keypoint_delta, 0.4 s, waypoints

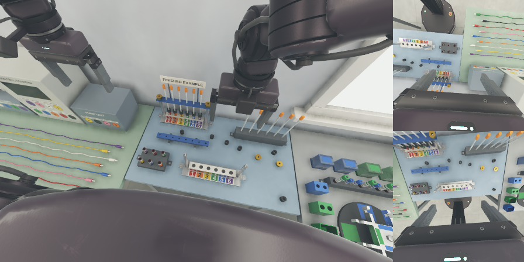R 106 326 235, 1 100 0, 98 -1 -19, 110. L -276 281 311, 1 100 -1, -98 2 19, 110. Base. Head 11 58. Camera 1575, 1 85 52, 100 -1 0

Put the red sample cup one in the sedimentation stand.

R521500495497499501497502501 L521494495498498501498501500 B500496499
